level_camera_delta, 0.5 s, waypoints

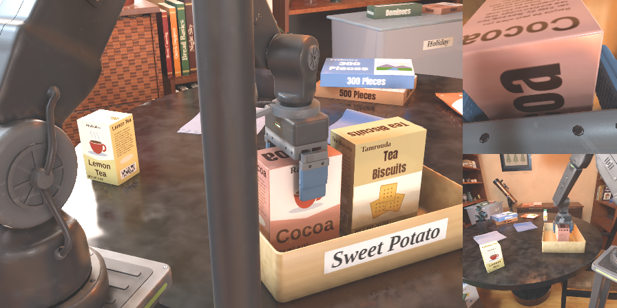R 80 348 710, 0 100 0, -37 0 93, 94. Camera 1224, -2 40 92, 100 5 0

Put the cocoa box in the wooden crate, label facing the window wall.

R485413484
